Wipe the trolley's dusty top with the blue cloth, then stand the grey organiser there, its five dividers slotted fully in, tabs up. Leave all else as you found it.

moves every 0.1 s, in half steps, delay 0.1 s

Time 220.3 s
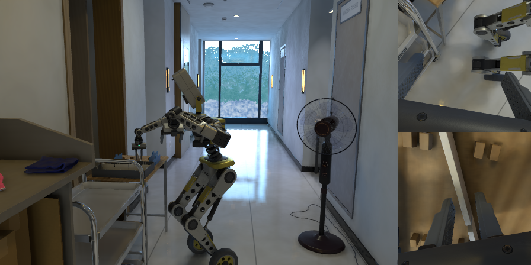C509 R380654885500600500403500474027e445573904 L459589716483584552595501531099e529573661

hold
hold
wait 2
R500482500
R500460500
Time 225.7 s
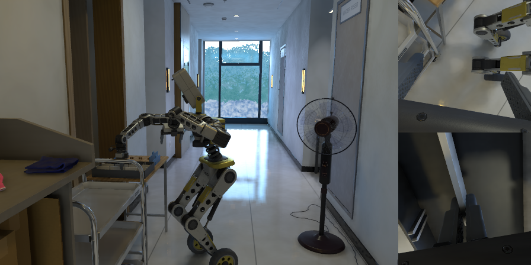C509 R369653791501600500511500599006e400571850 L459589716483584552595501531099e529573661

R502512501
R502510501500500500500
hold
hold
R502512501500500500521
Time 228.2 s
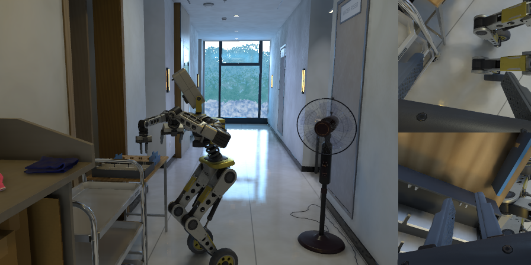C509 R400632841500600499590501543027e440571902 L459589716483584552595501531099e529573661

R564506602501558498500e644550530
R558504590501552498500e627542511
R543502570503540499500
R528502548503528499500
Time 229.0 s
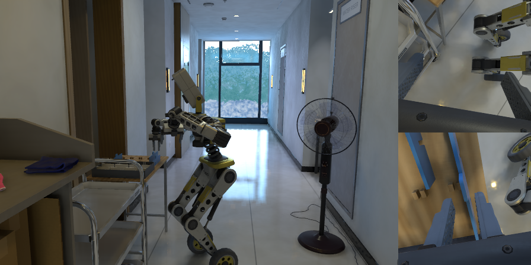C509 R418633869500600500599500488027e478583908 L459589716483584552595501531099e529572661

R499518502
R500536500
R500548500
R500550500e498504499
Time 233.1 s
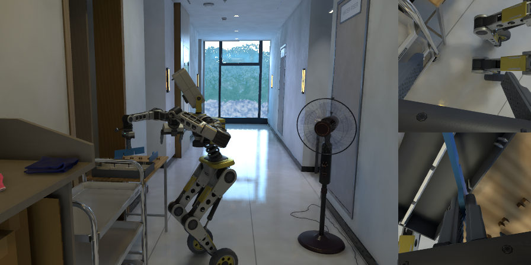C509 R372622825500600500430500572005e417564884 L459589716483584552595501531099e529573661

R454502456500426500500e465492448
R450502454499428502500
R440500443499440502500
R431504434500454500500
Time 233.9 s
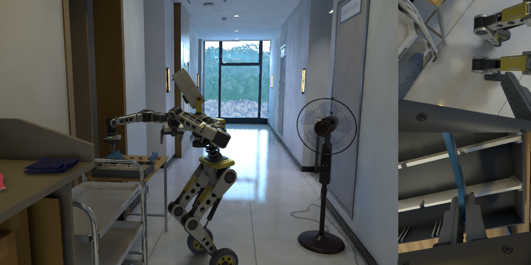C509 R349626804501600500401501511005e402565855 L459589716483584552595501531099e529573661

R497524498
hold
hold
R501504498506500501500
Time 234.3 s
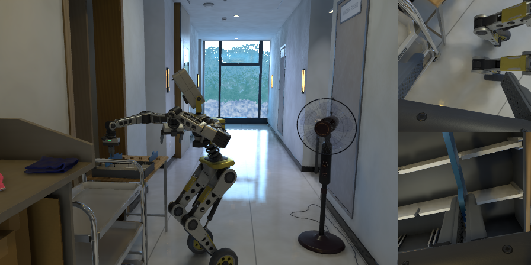C509 R349631804501600500401501511005e401567853 L459589716483584552595501531099e529573661

R501510498511500501500
R501512498509500500500
R500512500505500498500
R501512498
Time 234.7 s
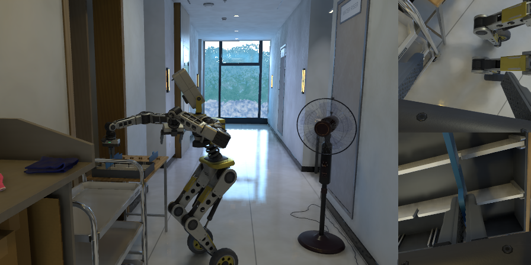C509 R349633803500600505401500511005e400567850 L459589715483584552595501531099e529573661

R500512496
R500510496
R499506497
R500504500496500500500
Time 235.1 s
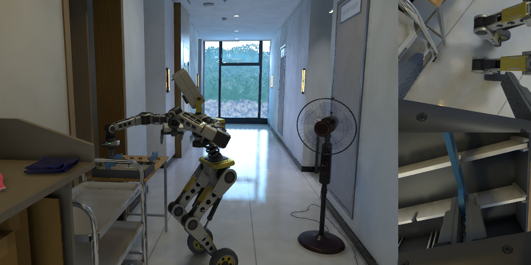C509 R348635803500600506401500511005e400569849 L459589716483584552595501531099e529573661

R502506501493500501500
R501510503493500501500
R501514503493500501500e502500513
R501518503
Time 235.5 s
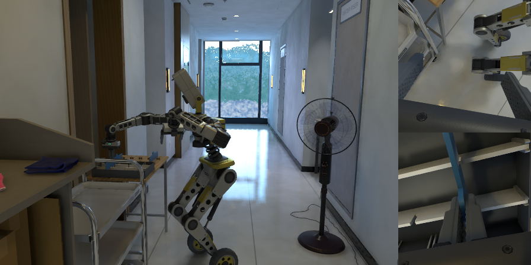C509 R349637803500600502401500511005e400570851 L459589716483584552595501531099e529573661

R501524503
R501530503
R502530501
R500528500
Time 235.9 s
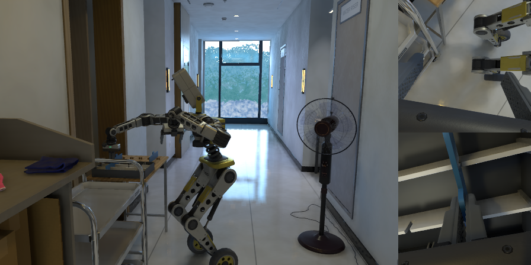C509 R349642803500600500401500511005e400571851 L459589716483584552595501531099e529573661

R500528500
R500524500
R500518500
R500510500
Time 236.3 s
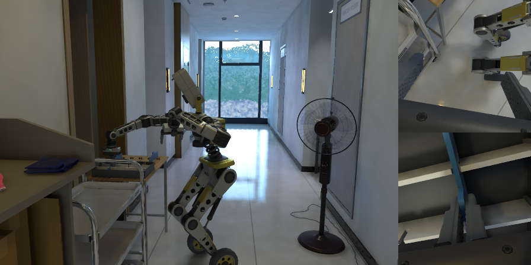C509 R349647803500600500401500511005e400574850 L459589716483584552595501531099e529573661

hold
hold
R502510501500500500521
hold
hold
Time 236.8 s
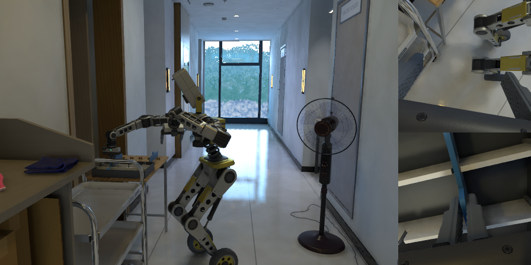C509 R349647803500600500401500511007e400574850 L460589716483584552595501531099e529573661

R498502499
R500488500
R500472500
R503446504
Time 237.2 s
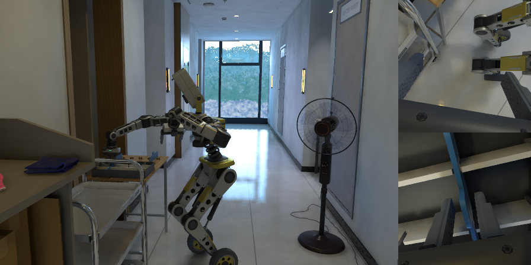C509 R349647803500600500401500511026e400574850 L459589715483584552595501531099e529573661

R507422508
R520424534e514460549
R541452569e530470586
R557480599e545484608
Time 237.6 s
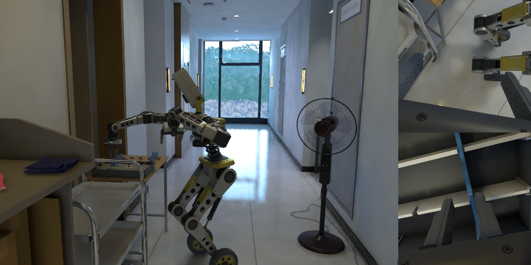C509 R352633808499600500401499511026e402568857 L459589715483584552595500531099e529572661

R564496607
R566502608499502497500
R567506609
R566504611
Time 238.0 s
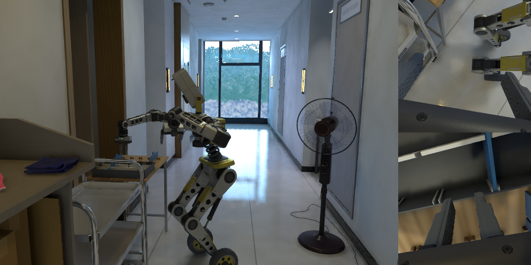C509 R365632831500600500401500512026e414567880 L459589716483584552595501531099e529573661

R566502611
R566504611500502500500
R566504608
R566504608
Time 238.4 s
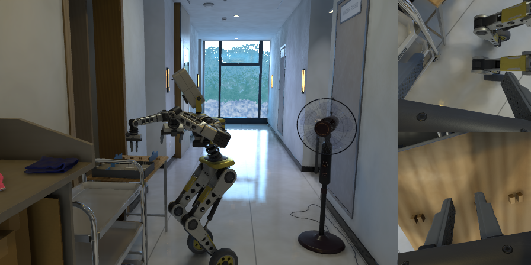C509 R380632855499600500401499513026e433569898 L459589716483584552595501531099e529573661

R566504608e608522540
R566504611501502498500e606522532
R566504608e605516522
R564502607e598510514
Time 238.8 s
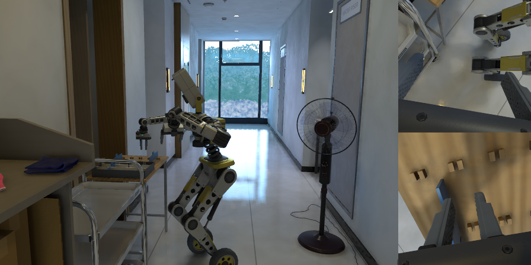C509 R394633878500600499401500514026e457573907 L459589716483584552595500531099e529573661

R558502597e588510506
R549502580
R534502558
R520502534
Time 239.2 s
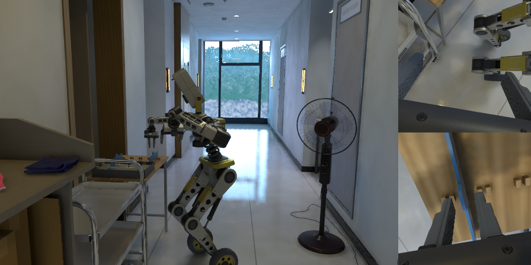C509 R404633896500600500401500514026e476575909 L459589716483584552595501531099e529573661

R508500514
hold
hold
hold
R500518500
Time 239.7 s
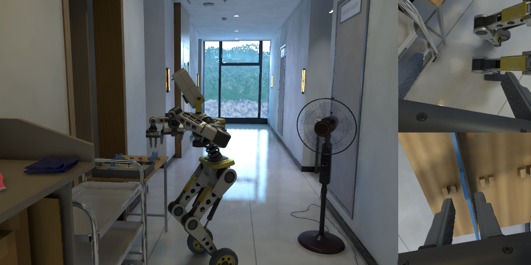C509 R407633900500600500401500514026e479575909 L459589716483584552595501531099e529573661

R500536500
R500548500
R500550500e496508500
R500548500e496510500
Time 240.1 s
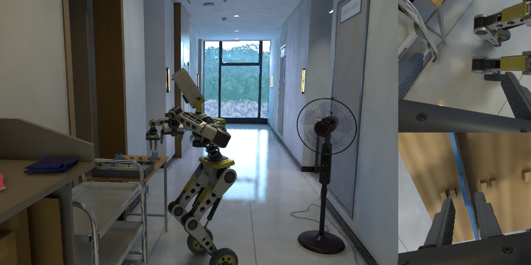C509 R407640900500600500401500514026e478575909 L459589716483584552595501531099e529573661

R498540499
R500524500
hold
hold
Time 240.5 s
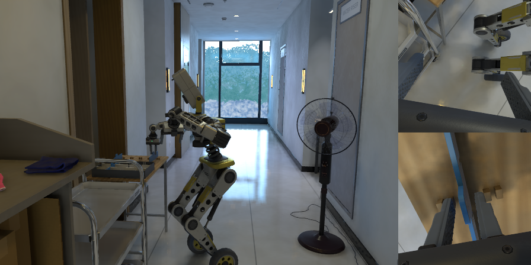C509 R407648900500600500401500514026e477576909 L459589716483584552595501531099e529573661

R500500500500502500474
hold
R500500500500500500500
hold
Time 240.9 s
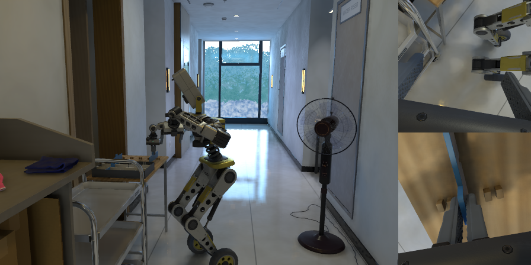C509 R407648900500600500401500515005e477576909 L459589716483584552595501531099e529573661

hold
hold
R500482500
R500462500
R500440500
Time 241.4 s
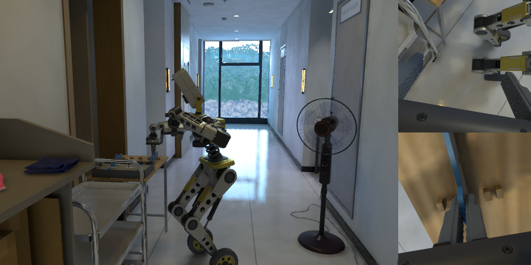C509 R407647900500600500401500514005e477576909 L459589716483584552595501531099e529573661

R500426500e512498500
R498416499e507502499
R497416494
R498428471
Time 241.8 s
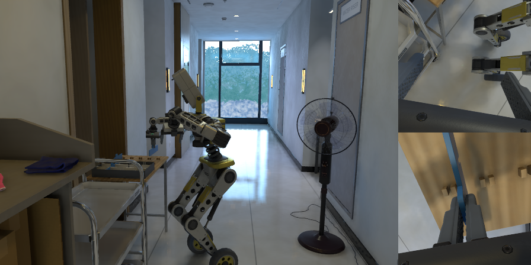C509 R407632900500600500401500514005e479575909 L459589716483584552595501531099e529573661

R496444442
R490470412500498500500
R488492390e452498500
R489504381e439500498
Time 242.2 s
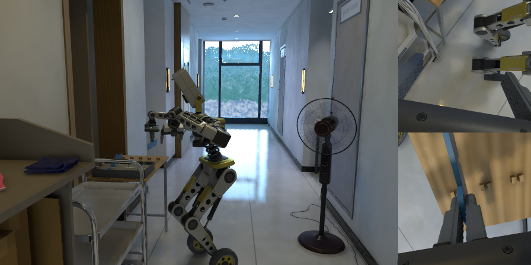C509 R406620889500600500401500514005e475573909 L459589716483584552595501531099e529573661

R489504381e428496494
R488504379498498499500
R488504379
R490504380500498500500
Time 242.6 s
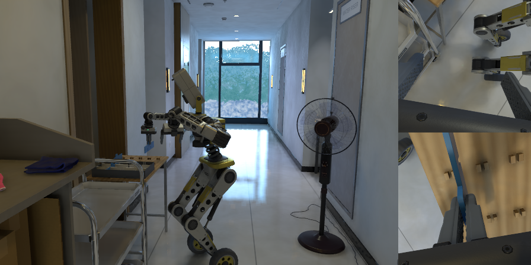C509 R403621863500600500401500513005e459572908 L459589716483584552595501531099e529573661

R489504381
R487504380
R487504380497498501500
R488504379
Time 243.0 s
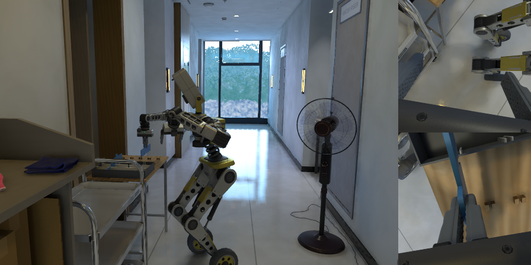C509 R401622837500600501401500512005e437569900 L459589716483584552595501531099e529573661

R489504381e404486414
R488504386500500500500e413486410
R491504394e428490412
R493516418e450496426
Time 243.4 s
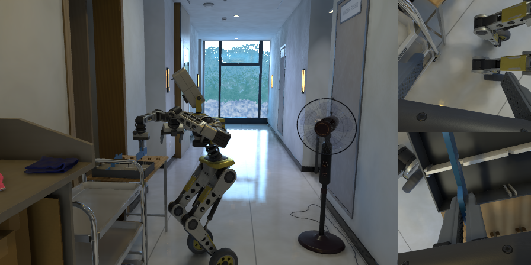C509 R398623812500600500401500511005e415566882 L459589716483584552595501531099e529572661

R495528444e468506450
R496534470e484512471
R498532487
R498520499
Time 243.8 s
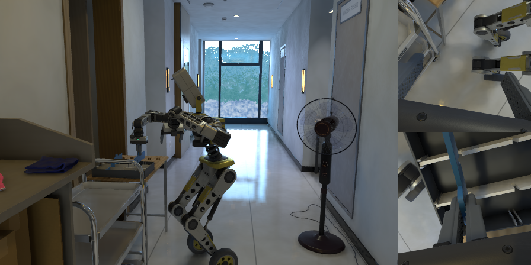C509 R397628799500600500401500511005e407567870 L459589716483584552595501531099e529573661

R500506500
hold
hold
R499506502505500498500
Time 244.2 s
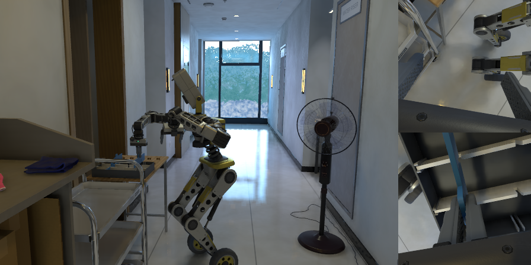C509 R397631798500600500401500511005e407568870 L459589716483584552595501531099e529573661

R501510503510500499500
R499512502
R500512500504500500500
R500512500
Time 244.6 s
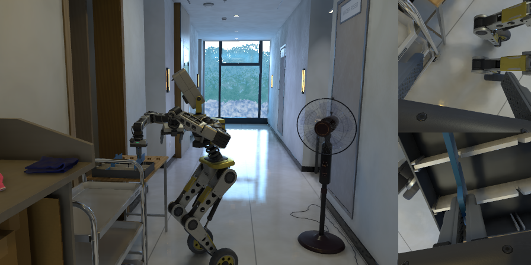C509 R397632799500600504401500511005e406569867 L459589715483584552595501531099e529573661

R499510497
R499508497
R500506496
R499506497497500501500
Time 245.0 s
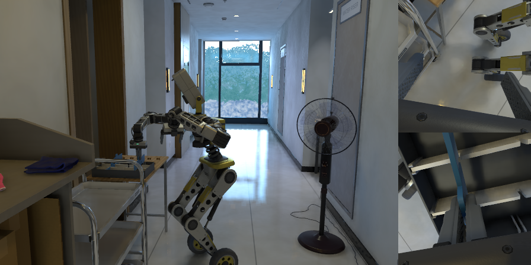C509 R397634798501600506401500511005e406570866 L459589716483584552595501531099e529573661

R499506502493500501500
R500510504491500500500
R503514504493500501500
R501520503
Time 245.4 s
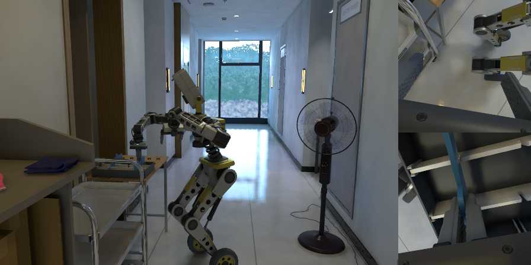C509 R397636798500600502401500511005e407571868 L459589716483584552595501531099e529573661

R501524503
R500528500
R500530500
R500528500
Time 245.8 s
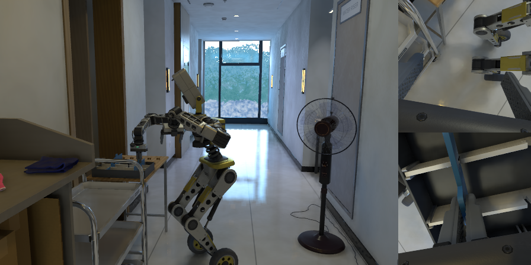C509 R397641799500600500401500511005e407573869 L459589716483584552595501531099e529573661

R500526500
R500524500
R500520500
R500510500
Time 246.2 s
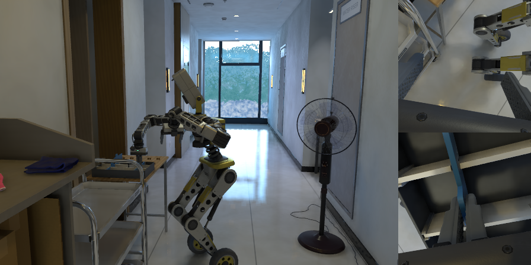C509 R397647799500600500401500511005e407575868 L459589716483584552595501531099e529573661

hold
hold
R500510500500500500521
hold
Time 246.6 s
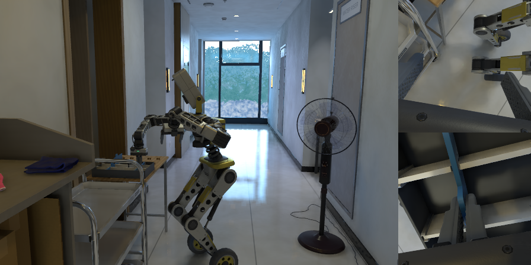C509 R397647799500600500401500511005e407575868 L460589716483584552595501531099e529573661

hold
R500500500
R500490500
R500472500
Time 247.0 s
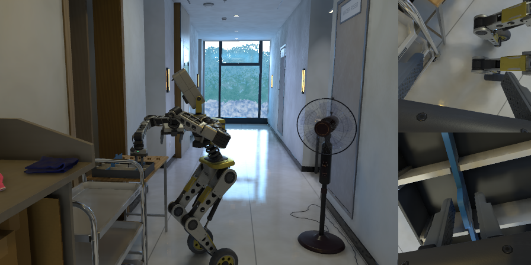C509 R397649799500600500401500511026e407576868 L459589715483584552595501531099e529573661

R498448503e503472511
R495424509
R482424529
R459446562
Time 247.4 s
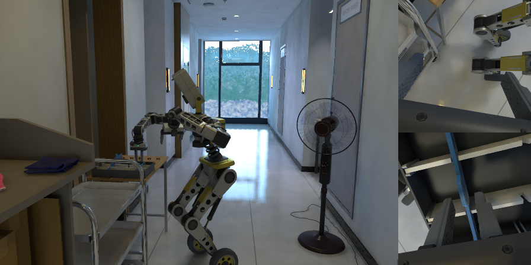C509 R396636800500600500401500511026e407571870 L459589716483584552595501531099e529573661

R441472589
R434488601
R432498604
R431500603
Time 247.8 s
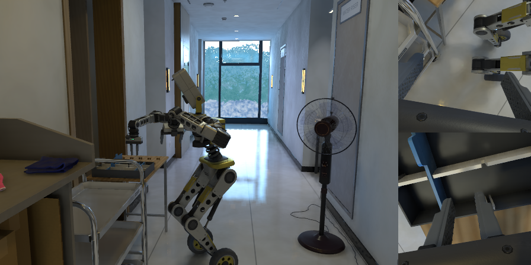C509 R384630819500600500401500511026e415569882 L459589716483584552595501531099e529573661

R431500603
R432498604e522496526
R431498606e516496516
R431498603e508498507
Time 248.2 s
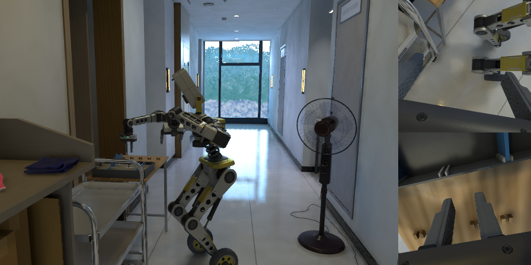C509 R369630841500600500401500511026e422569889 L459589716483584552595501531099e529573661

R431500603e499500502
R431498603e491500492
R434498598e482500483
R437498591e474500476
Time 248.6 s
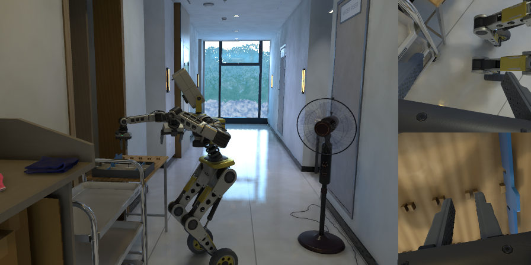C509 R355630864501600500401501511026e422569889 L459589716483584552595501531099e529573661

R449500575e474500472
R463500553
R477500528
R490500510
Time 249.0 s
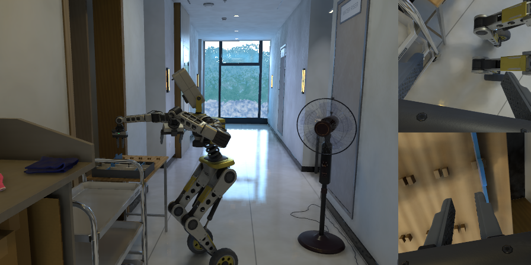C509 R345630878500600499401500511026e417569884 L459589716483584552595501531099e529573661

hold
hold
hold
hold
B504500500
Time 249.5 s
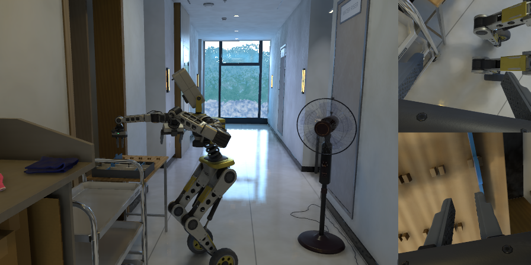C509 R344630879500600500401500511026e416569883 L459589716483584552595501531099e529573661

B513500500
B522500500
B521500500
hold
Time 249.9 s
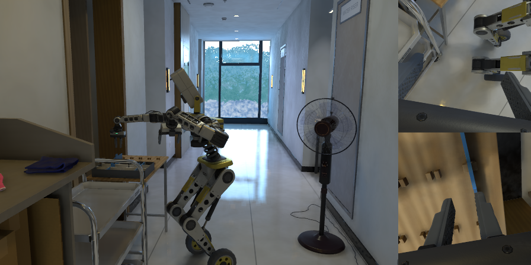C509 R342630877500600500401500511026e412569881 L457589714483584552595501531099e525573659

hold
hold
hold
hold
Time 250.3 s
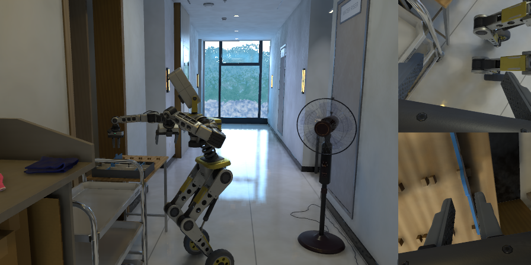C509 R338630876500600500401500511026e410569880 L453589712483584552595501531099e522573658

hold
R500508500
R500514500500498500500
R498518499
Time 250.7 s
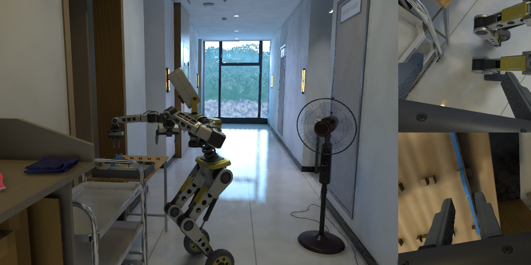C509 R338630876500600500401500511026e410569880 L453589712483584552595501531099e522573658

R498516499500498500500
R500510500500498500500
hold
hold
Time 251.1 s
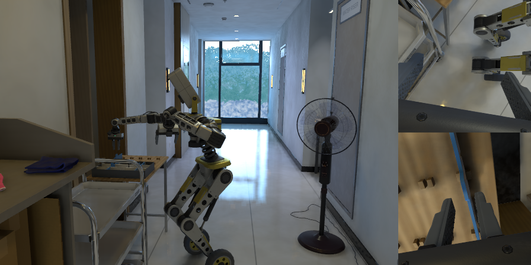C509 R338634875500600500400500510026e409571879 L453589712483584552595501531099e522573658

hold
R499518502
R499536502
R500548500
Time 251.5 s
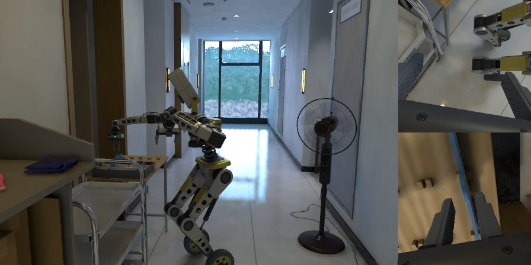C509 R338636876500600500400500509026e409571879 L453589712483584552595501531099e522573658

R500550500
R500548500
R500540500
R500524500
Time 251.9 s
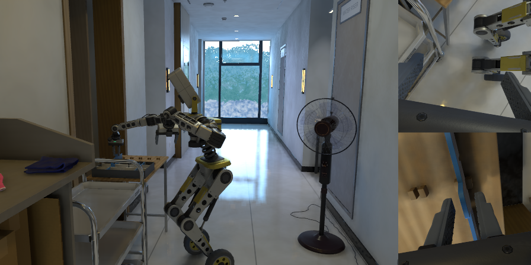C509 R338646876500600500400500509026e408575878 L453589712483584552595501531099e522573658

hold
hold
R500498500500500500473
hold
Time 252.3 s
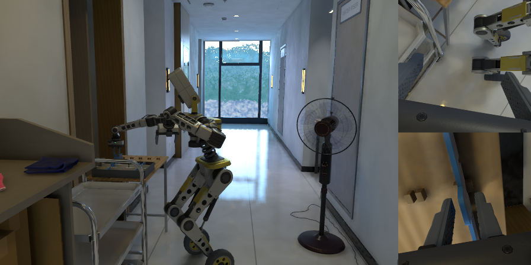C509 R338648876500600500400500509024e408576877 L453589712483584552595501531099e522573658

R500500500
hold
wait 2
R500482500
R500460500
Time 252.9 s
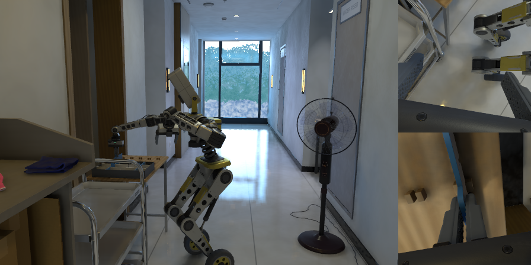C509 R338648876500600500400500510005e408576877 L453589712483584552595501531099e522573658

R500434500
R500420500
R502412497
R505414491e507468508 Le500498500
